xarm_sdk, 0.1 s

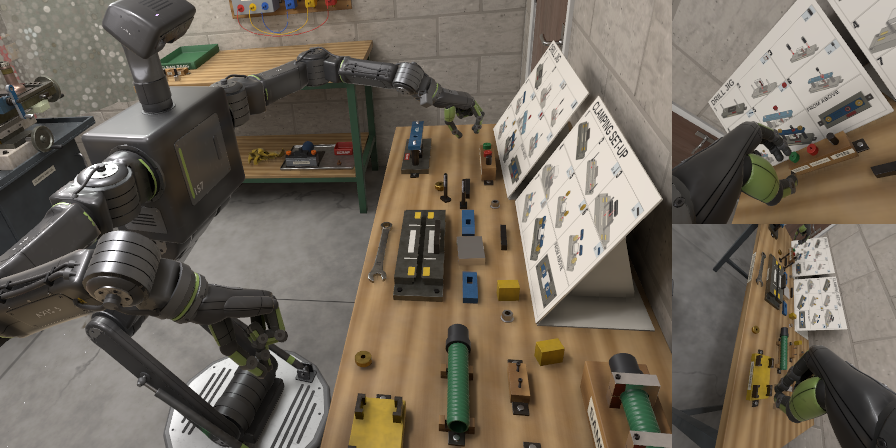R 453 -449 201, 35 -20 -91, 40 91 -4, 0, tips 14 37 123, 19 48 125, 6 44 68, -10 41 60, -22 40 55. L 578 499 106, 22 15 -96, -89 -37 -26, 28, tips 15 -26 124, 24 -69 125, 6 -69 125, -10 -40 66, -21 -39 59. Base. Camera 748 -837 703, -34 77 -54, 94 33 -12
right.set_servo_cartesian([452.6, -449.5, 200.5, -177.4, 23.7, 157.2])
right.set_gripper_position(0)
right.move_thumb(14.0, 37.1, 123.0)
right.move_index(18.8, 48.1, 124.7)
right.move_middle(6.1, 43.8, 68.1)
right.move_ring(-9.8, 41.4, 60.3)
right.move_little(-21.8, 39.6, 54.8)
left.set_servo_cartesian([578.5, 499.1, 105.7, -164.8, 3.0, -66.6])
left.set_gripper_position(248)
left.move_thumb(15.1, -26.3, 123.6)
left.move_index(23.7, -69.3, 124.9)
left.move_middle(6.1, -69.2, 124.5)
left.move_ring(-9.7, -40.2, 65.6)
left.move_little(-21.4, -39.2, 59.1)
base.move(0.0, 0.0, 0.0)

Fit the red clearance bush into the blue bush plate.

right.set_servo_cartesian([453.1, -449.7, 201.1, -177.4, 23.7, 157.2])
right.move_thumb(14.1, 39.5, 122.3)
right.move_index(18.7, 50.3, 124.8)
right.move_middle(6.1, 43.8, 68.0)
right.move_ring(-10.0, 41.6, 60.5)
right.move_little(-21.0, 40.1, 55.5)
left.set_servo_cartesian([619.3, 488.5, 97.0, -170.9, 1.8, -62.3])
left.set_gripper_position(291)
left.move_thumb(15.0, -22.9, 124.6)
left.move_index(23.7, -70.8, 125.8)
left.move_middle(6.1, -71.0, 125.6)
left.move_ring(-9.7, -40.4, 66.7)
left.move_little(-21.3, -39.2, 60.0)
base.move(0.1, 0.1, 0.0)
